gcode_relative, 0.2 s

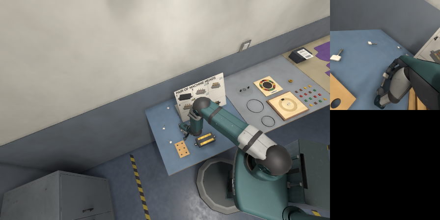R 481 -229 0, 12 13 -98, 72 -70 0, 33, tips 15 14 110, 15 80 111, 6 44 74. Base. Camera 337 203 1205, 25 -43 -87, -95 -29 -13

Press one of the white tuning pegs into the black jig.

G91 G1 X0.1 Y0.1 Z-2.4
